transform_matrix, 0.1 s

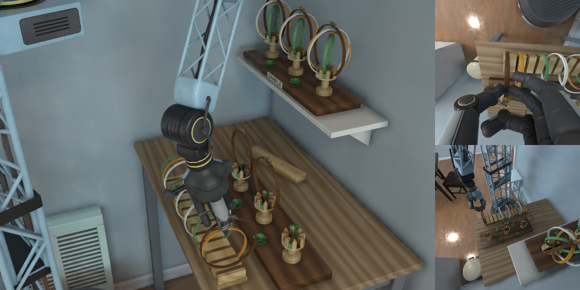R 252 -491 217, 24 -11 -97, 39 92 -1, 5, tips 0 -17 176, 30 18 178, 0 11 177, -30 -25 119. Base. Camera -367 -1114 949, 60 61 -51, 71 -70 0
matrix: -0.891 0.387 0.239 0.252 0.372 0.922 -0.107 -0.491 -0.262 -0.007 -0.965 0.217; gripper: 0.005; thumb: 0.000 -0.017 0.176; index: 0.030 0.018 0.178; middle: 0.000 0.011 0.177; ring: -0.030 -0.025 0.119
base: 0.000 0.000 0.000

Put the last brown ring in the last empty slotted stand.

matrix: -0.903 0.355 0.242 0.255 0.341 0.935 -0.099 -0.493 -0.261 -0.006 -0.965 0.220; gripper: 0.000; thumb: 0.000 -0.011 0.174; index: 0.030 0.018 0.179; middle: 0.000 0.003 0.174
